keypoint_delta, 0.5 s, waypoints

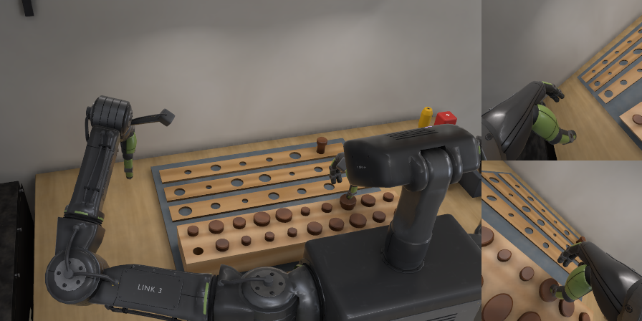R 290 915 1076, -2 100 4, -40 -5 92, 47, tips 15 16 124, 24 77 125, 6 77 125, -10 41 66, -22 39 60. L -227 753 959, -1 100 3, 18 3 -98, 71, tips 15 -4 124, 23 -89 125, 6 -90 125, -10 -40 66, -22 -39 59. Base. Camera 1035, 2 61 79, 100 -3 0

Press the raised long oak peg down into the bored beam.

R502525499499500506503499498t499504500m500501500r500500499l500500499 L500500501501500495499500503t500500500i500500500m500500500r500500500l500500500 B500500500
